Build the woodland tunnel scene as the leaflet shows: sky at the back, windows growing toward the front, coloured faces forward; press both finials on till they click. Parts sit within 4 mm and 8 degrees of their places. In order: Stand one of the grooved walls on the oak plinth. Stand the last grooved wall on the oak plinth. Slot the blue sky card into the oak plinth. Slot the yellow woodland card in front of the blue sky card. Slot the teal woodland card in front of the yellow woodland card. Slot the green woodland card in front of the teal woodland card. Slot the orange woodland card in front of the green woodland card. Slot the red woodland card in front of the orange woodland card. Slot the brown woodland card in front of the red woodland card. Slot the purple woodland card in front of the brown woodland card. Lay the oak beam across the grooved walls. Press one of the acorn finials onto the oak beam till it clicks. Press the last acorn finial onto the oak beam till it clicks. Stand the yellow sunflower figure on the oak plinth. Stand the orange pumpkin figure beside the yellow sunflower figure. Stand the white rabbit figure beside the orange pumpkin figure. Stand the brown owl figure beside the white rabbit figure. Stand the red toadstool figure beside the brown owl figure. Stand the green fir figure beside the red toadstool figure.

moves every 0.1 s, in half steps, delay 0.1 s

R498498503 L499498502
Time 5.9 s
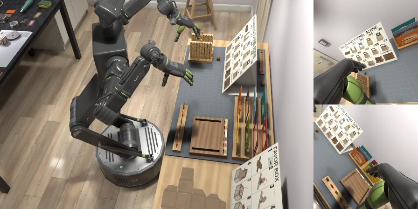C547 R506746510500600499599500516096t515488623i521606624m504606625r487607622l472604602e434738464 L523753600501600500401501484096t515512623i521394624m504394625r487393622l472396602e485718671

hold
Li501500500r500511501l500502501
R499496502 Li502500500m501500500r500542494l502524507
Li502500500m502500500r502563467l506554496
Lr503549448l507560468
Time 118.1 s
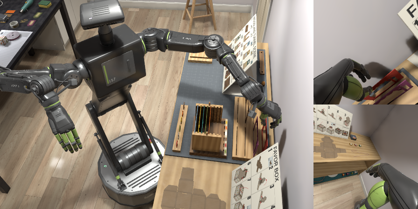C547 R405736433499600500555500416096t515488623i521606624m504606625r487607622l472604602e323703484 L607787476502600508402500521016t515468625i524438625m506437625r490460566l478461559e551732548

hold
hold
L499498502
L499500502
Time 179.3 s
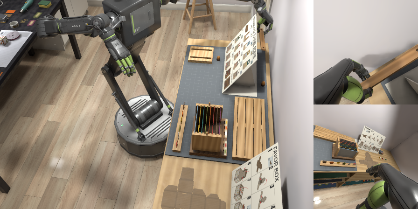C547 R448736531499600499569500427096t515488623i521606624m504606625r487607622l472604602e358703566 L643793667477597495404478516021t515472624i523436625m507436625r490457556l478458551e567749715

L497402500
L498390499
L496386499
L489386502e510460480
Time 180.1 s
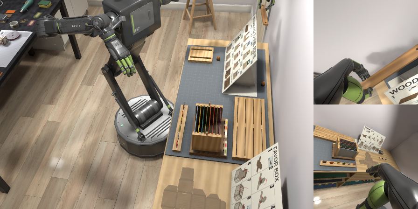C547 R448736531499600499569500427096t515488623i521606624m504606625r487607622l472604602e358703566 L633751669478597495404479516021t515472624i523436625m507436625r490457556l478458551e568737714

L450484510
L471498506
hold
L497498500
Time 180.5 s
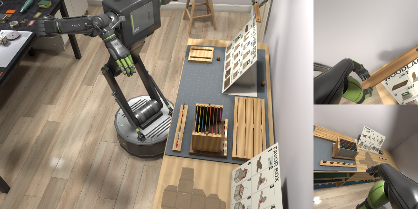C547 R448736531499600499569500427096t515488623i521606624m504606625r487607622l472604602e359703566 L628751670477597496404478516021t515472624i523436625m507436625r490457556l478458551e566737719

hold
hold
B503496498
B508490495
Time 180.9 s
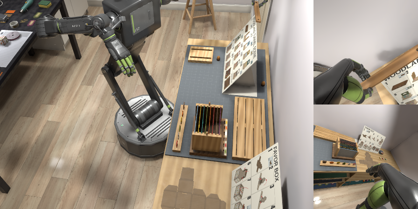C547 R448736531499600499569500427096t515488623i521606624m504606625r487607622l472604602e358703565 L628751669477597495404478517021t515472624i523436625m507436625r490457556l478458551e566737718

B513483491
B518476487
B524469484
B528463481
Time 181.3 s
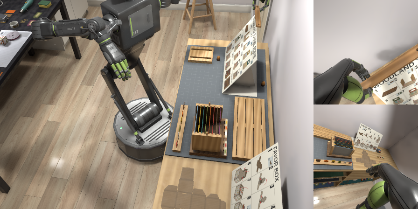C547 R440736516499600499565500424096t515488623i521606624m504606625r487607622l472604602e353704556 L626750647477597496405478521021t515472624i523436625m507436625r490457556l478458551e567737702

B531458478
B535454476
B538450474
B540446472
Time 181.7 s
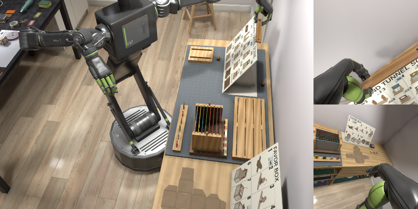C547 R427736496499600499561500420096t515488623i521606624m504606625r487607622l472604602e342703539 L621751614477597498406478527021t515472624i523436625m507436625r490457556l478458551e565737669

B541444471
B543443470
B543443470
B542444471
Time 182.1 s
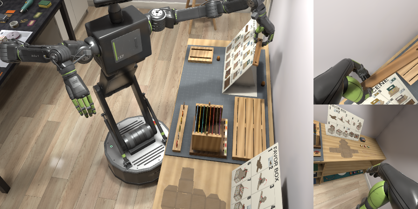C547 R407736468499600500553500415096t515488623i521606624m504606625r487607622l472604602e326703520 L611751569477597500409478535021t515472624i523436625m507436625r490457556l478458551e560737629

B540445472
B538449473
B536453475
B532457477
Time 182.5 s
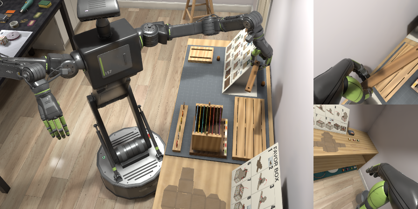C547 R384736442499600500546500411096t515488623i521606624m504606625r487607622l472604602e310703503 L596750524477597502412478543021t515472624i523436625m507436625r490457556l478458551e552737593

B529461480
B525467483
B521474486
B515481490
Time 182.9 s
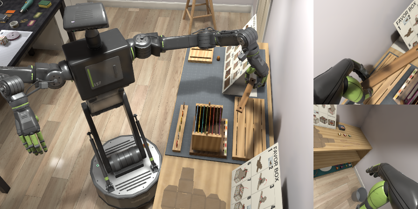C547 R372736429499600500542500409096t515488623i521606624m504606625r487607622l472604602e299703492 L587750502477597504414478547021t515472624i523436625m507436625r490457556l478458551e545737570

B509488494
B504494497
hold
hold
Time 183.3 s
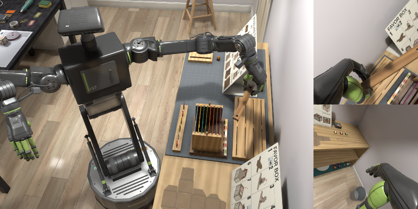C547 R369736427499600500540500409096t515488623i521606624m504606625r487607622l472604602e296703490 L585750497477597504415478548021t515472624i523436625m507436625r490457556l478458551e543737565

hold
hold
hold
hold
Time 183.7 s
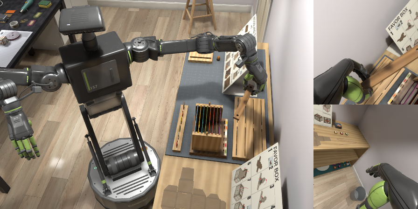C547 R369736427499600500540500409096t515488623i521606624m504606625r487607622l472604602e296703490 L585751497477597504415478548021t515472624i523436625m507436625r490457556l478458551e543737564

hold
hold
hold
L492478504500498500500
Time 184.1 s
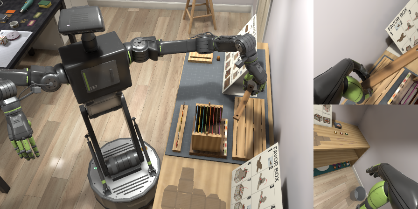C547 R369736427499600500540500409096t515488623i521606624m504606625r487607622l472604602e296703490 L585750497477597504415478547021t515472624i523436625m507436625r490457556l478458551e543737564

L478462506500496497500
L442466517498488493500
L410486530498480489500t503479493
L389496539500476487500
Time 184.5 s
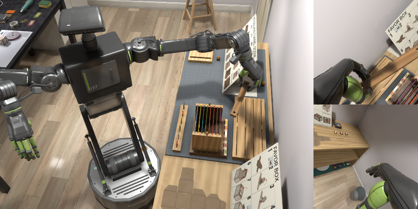C547 R369736427499600500540500409096t515488623i521606624m504606625r487607622l472604602e296703490 L572746501483599501409484538021t516472624i523436625m507437625r490457556l478458551e543737571

L384504539498476489500
L391526536500476490500
L402550532502478491500
L425578524500484493500
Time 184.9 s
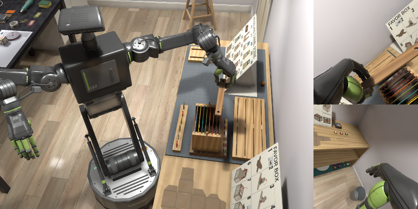C547 R369736427499600500540500409096t515488623i521606624m504606625r487607622l472604602e296703490 L552751508492600498403492524020t516472624i523436625m507437625r490457556l478458551e540735583

L448596516501488496500
L469604512
L482598507500496500500
L492580504
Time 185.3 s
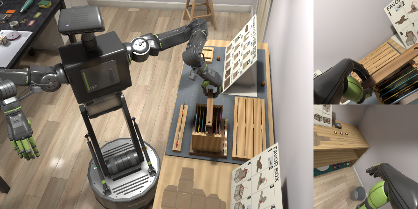C547 R369736427499600500540500409096t515488623i521606624m504606625r487607622l472604602e296703490 L545772510495600498402495518020t516472624i523436625m507437625r490457556l478458551e537733591

L496556502
L499528502t501480494
hold
hold
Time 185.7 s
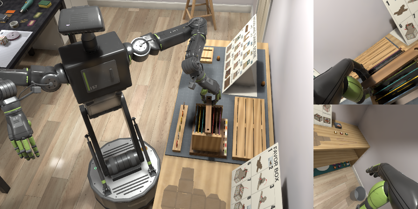C547 R369736427499600500540500409096t515488623i521606624m504606625r487607622l472604602e296703490 L545780510495600498402495517021t516472624i523436625m507437625r490457556l478458551e536732592

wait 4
L500498500
Lt500479493
hold
hold
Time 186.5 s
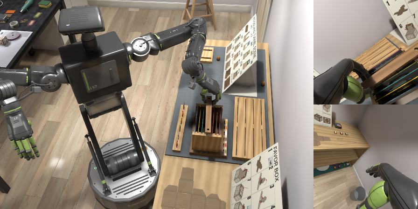C547 R369736427499600500540500409096t515488623i521606624m504606625r487607622l472604602e296703490 L545780510495600498402495517021t516472624i523436625m507437625r490457556l478458551e537732592

L502508501497504500500
L503516502494508498500
L502512504
L499504502497502500500
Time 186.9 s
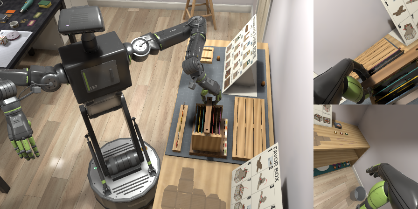C547 R369736427499600500540500409096t515488623i521606624m504606625r487607622l472604602e296703490 L545783510495600496402496521020t515472624i523436625m507437625r490457556l478458551e535731594

hold
hold
L500498500501498498500
L499498502501496498500
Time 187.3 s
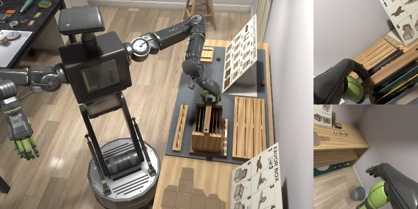C547 R369736427499600500540500409096t515488623i521606624m504606625r487607622l472604602e296703490 L545783510495600495402496521020t515472624i523436625m507437625r490457556l478458551e535731594

L499498502
hold
L500504500
L500510500
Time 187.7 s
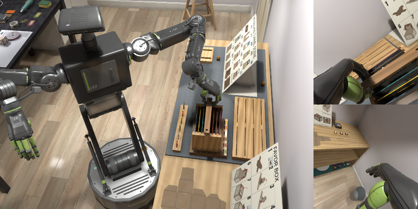C547 R369736427499600500540500409096t515488623i521606624m504606625r487607622l472604602e296703490 L545783510496600496402496520020t515472624i523436625m507437625r490457556l478458551e536731593

L499514502
L499512502
L499508502
hold
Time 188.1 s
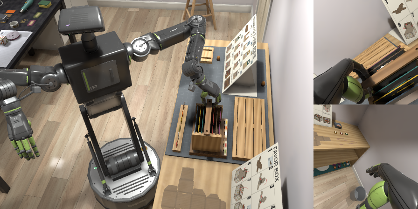C547 R369736427499600500540500409096t515488623i521606624m504606625r487607622l472604602e296703490 L545786510495600496402496520020t515472624i523436625m507437625r490457556l478458551e536731593

hold
hold
L498504499
L498512499
L500516500501500498500
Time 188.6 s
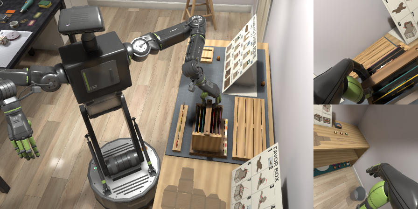C547 R369736427499600500540500409096t515488623i521606624m504606625r487607622l472604602e296703490 L545787510495600496402496520020t515472624i523436625m507436625r490457556l478458551e536731593

L500514500503500500500t501485496i499508498m499508497
L499508502t500495499i500503499m500503499
Lt500501500i500499500m500499500
Lt500502500i500496500m500496501
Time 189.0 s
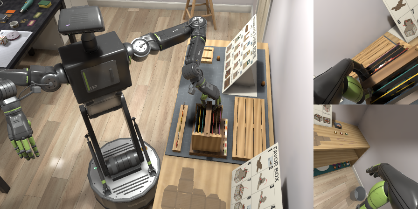C547 R369736427499600500540500409096t515488623i521606624m504606625r487607622l472604602e296703490 L545789510496600497402497520022t515473624i524436625m507437625r490457556l478458551e536732592

L499504502500500500500t500504500i500495500m500494501
Lt500506500i500493500m500490501r500502504l501502503
Lt500504500i500495500m500489501r500501503l500501503
L500502500m500489501r500502506l500501504
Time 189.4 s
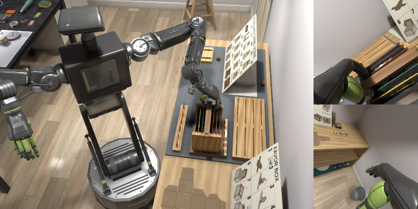C547 R369736427499600500540500409096t515488623i521606624m504606625r487607622l472604602e296703490 L545789510496600497402497520032t515478624i524429625m506433624r490458558l478459553e536732592

Lm500491502r500501504
Lr500500504
Lm500498501r500500502l500500502
Lr500500502
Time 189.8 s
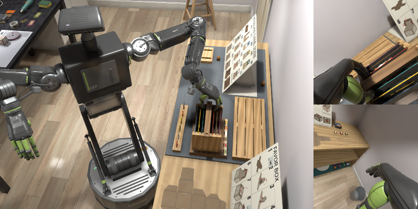C547 R369736427499600500540500409096t515488623i521606624m504606625r487607622l472604602e296703490 L545789510496600497402497520037t515479624i524427625m506426625r490459563l478460556e536732592

Lr500500502
L502496501m500498502r500500502l501500501
L502472501t500499500r500501501l501500501
L500448500m500499501r500501501
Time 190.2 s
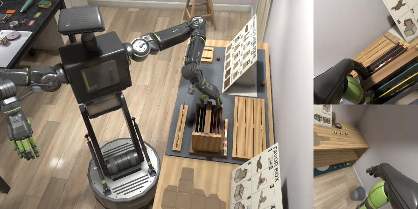C547 R369736427499600500540500409096t515488623i521606624m504606625r487607622l472604602e296703490 L545786510496600497402497519038t515479624i524427625m506425626r490459566l478460558e536732592

L500436500m500502499l500501501
L500438500
L499460502m500502499
Ll501500501
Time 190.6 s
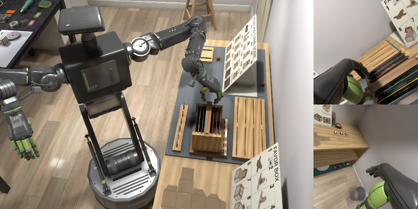C547 R369736427499600500540500409096t515488623i521606624m504606625r487607622l472604602e296703490 L545776510496600497402497520036t515478624i524427625m506427625r490460566l478461559e536731593

L500498500
hold
B501500500
B507498502
